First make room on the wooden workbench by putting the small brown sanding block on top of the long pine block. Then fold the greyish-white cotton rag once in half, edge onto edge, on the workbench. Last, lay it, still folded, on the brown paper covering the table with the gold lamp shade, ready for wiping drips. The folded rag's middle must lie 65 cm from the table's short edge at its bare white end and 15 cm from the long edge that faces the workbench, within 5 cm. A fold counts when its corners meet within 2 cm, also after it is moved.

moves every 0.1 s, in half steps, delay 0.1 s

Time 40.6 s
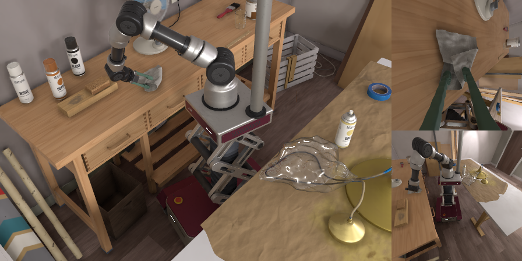C544 R431810657545568558542427554029e438686599

R504498502
R502498502
hold
hold
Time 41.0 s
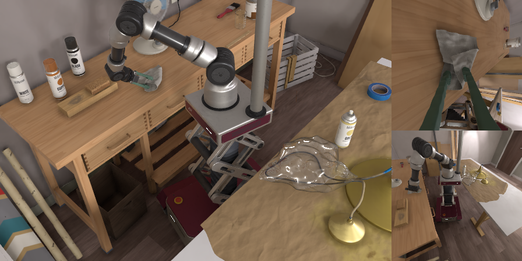C544 R431810657545569558542427554030e438686599

hold
hold
R507498509
R512498515
R514498519
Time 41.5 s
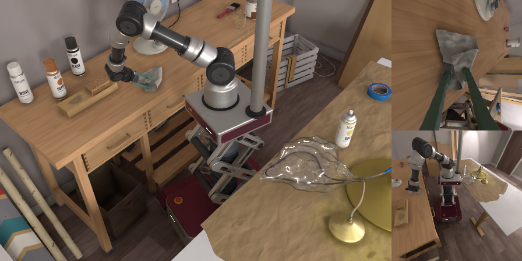C544 R432810658545569558542427554030e438686600

R514498517
hold
R504498504
R502498502
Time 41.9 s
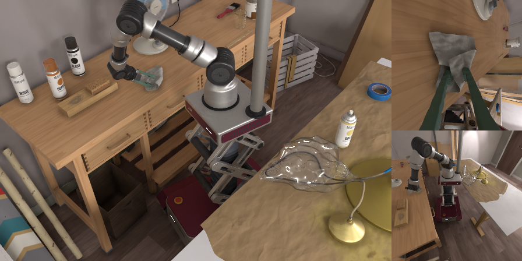C544 R434809660545569558542427554030e439685600

R502498502500500500470
hold
hold
hold
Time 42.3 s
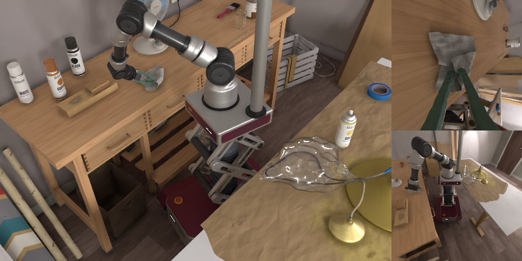C544 R434809660545568557542427554001e439685600

hold
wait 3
R506496501501506506500
R512490503500516514500
R521484504497526525500
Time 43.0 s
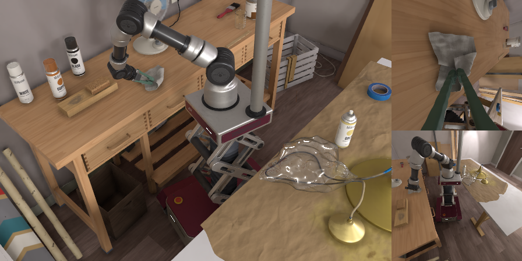C544 R434809660544571555548429552001e440683601

R525478503496534533500
R527476503496538537500
R528474501494540537500
R528476501494540537500
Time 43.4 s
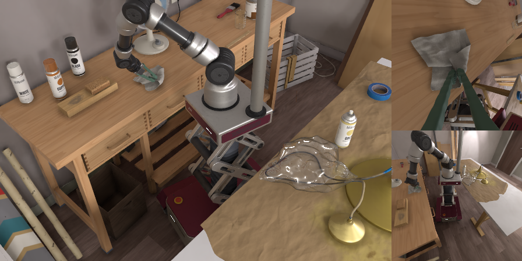C544 R439805660539581544574444539001e450672607

R528478503494542537500
R530482503494542533500
R533484504493544529500
R535486504493546527500
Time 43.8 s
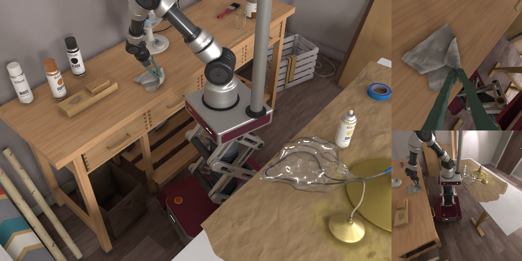C544 R445800660527591530594468514001e462662613

R537490504493546525500
R541494503491546523500
R541496503488548521500
R541496503488550519500e536488532
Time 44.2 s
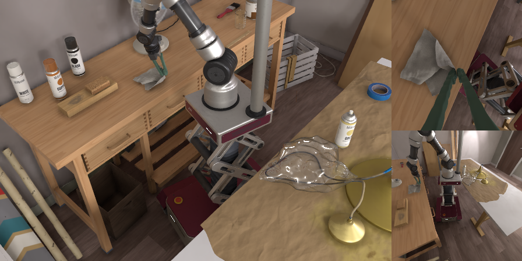C544 R453798660518597516597486481001e473657620

R541496503488550519500
R543496503488548519500
R541496503490546519500
R533498504492536515500
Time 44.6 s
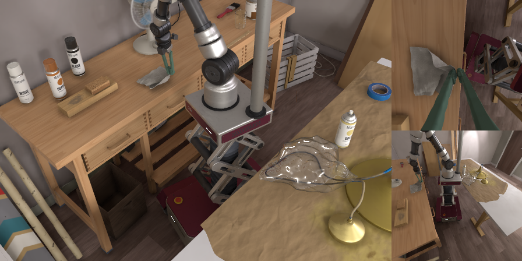C544 R462797660505600503582498443001e486653629

R523500504493524511500
R510500503497512506500
hold
hold
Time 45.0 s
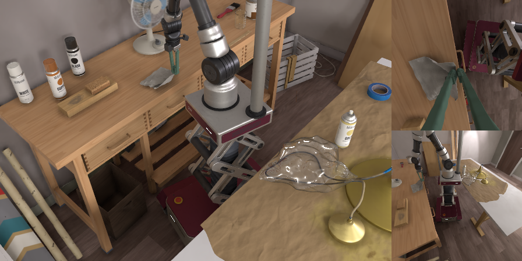C544 R465797660500600500576500434001e490653631

hold
R504500504
hold
hold
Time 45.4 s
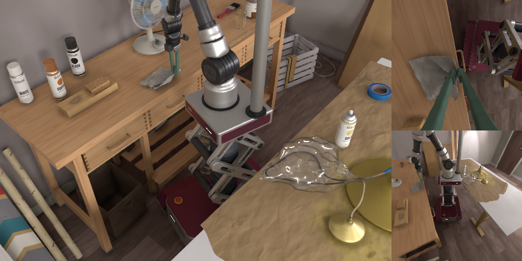C544 R465797660500600500576500435001e490653631

hold
hold
R497492506498500500500
R487484512496496502500
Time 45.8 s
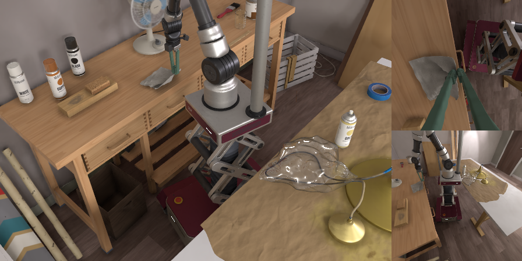C544 R464796661500600499576500435001e491653631

R478472521492492505500
R471464527491490507500
R465460530489490509500
R465462528489490509500
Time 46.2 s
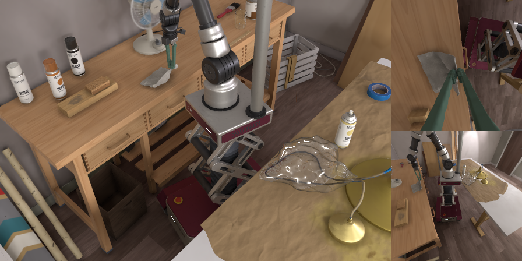C544 R458790666495600493580500440001e494652633

R474470523491492507500
R484480516494494505500
R493490509
R500496504
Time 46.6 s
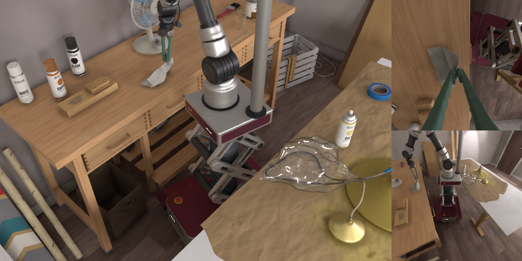C544 R454785669493599489583500444001e495652634

hold
hold
hold
hold
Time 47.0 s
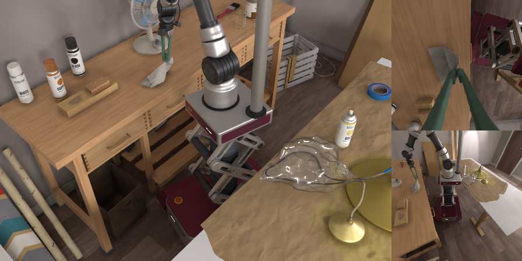C544 R454785669492599489583500444001e495652634

hold
hold
hold
hold
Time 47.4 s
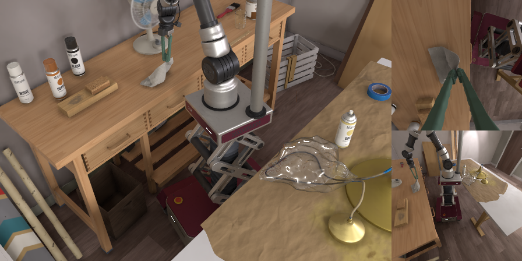C544 R454785669492599489583500444001e495652634

hold
hold
hold
hold
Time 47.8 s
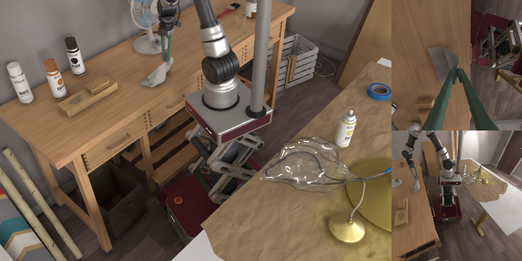C544 R454785669492599489583500444001e495652634

hold
hold
hold
hold
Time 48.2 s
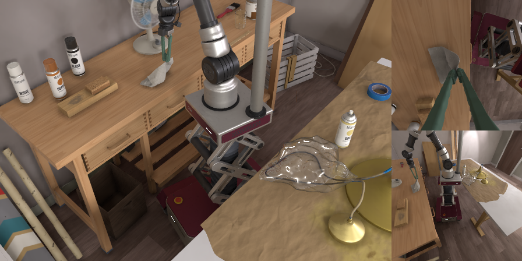C544 R454785669492599489583500444001e495652634

hold
hold
hold
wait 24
R500510504502500498500
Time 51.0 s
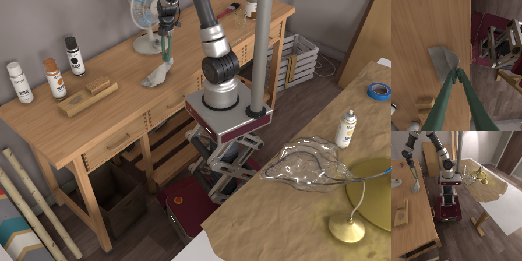C544 R454785669493599489583500444001e495652634

R497522506506500495500
R493538511509502493500
R490548515513502492500e440524505
R485552524513502492500
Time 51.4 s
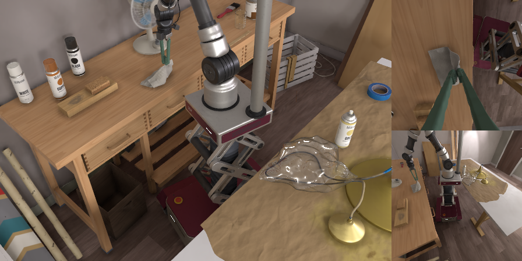C544 R452792671497600495582499443001e489656637

R477550531509502495500
R474544535506500497500
R472540537
R472538537
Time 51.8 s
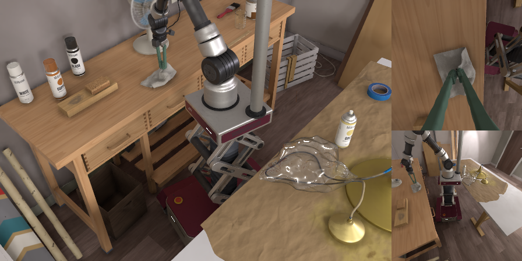C544 R445804679500600500582499443001e479663643

R474536535
R477534531
R479532529
R485526524
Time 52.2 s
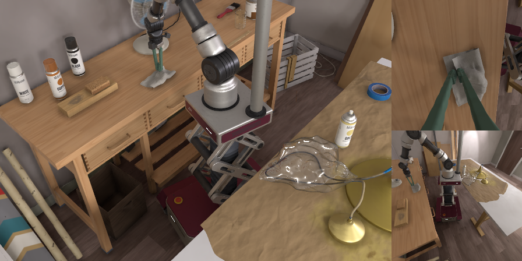C544 R440810685500600500582499443001e473671649

R490518517
R497508508
R500502502
hold
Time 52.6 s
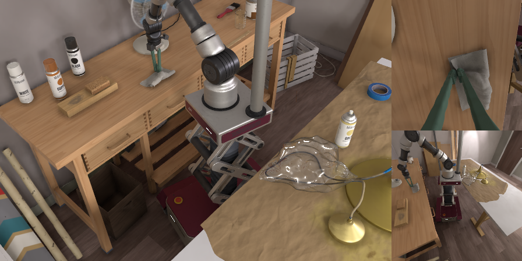C544 R439813687500600500582500443001e472674651

hold
hold
R502500502500500500515
hold
hold
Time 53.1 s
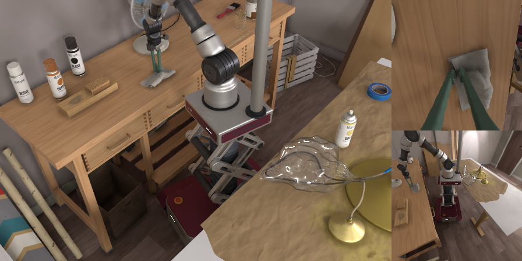C544 R439813687500600500582500443016e472674651

hold
hold
R502494502
R498484504
R494472503
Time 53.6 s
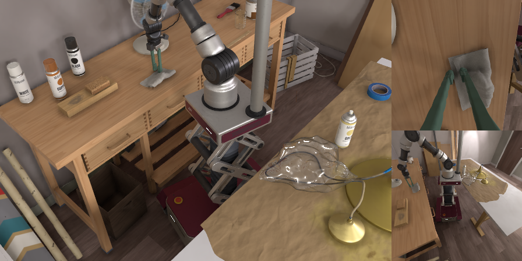C544 R438811687500600500582500443016e472673650

R490462499500500500503
R483466478
R480478446500498500506
R475488422500494500500
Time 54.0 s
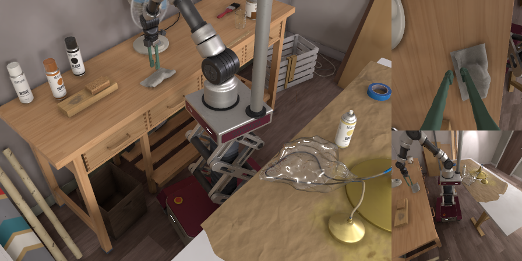C544 R435805682500600500582500443022e472669644

R474494414500494500500e469488441
R477496422498496500500e470492447
R482498434498496500500e468498449
R489500455
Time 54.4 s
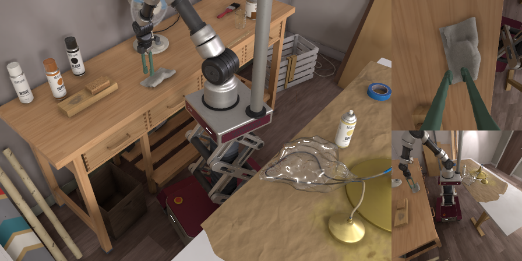C544 R429804665500600500584500446022e469665634

R496506478
R499506494
R502504500
hold
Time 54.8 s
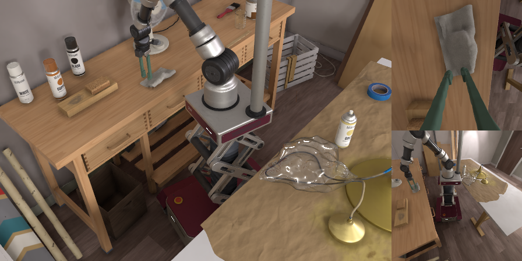C544 R428805661500600500585500447022e468665633

hold
hold
R504502504500494500500
R506506503500484500500
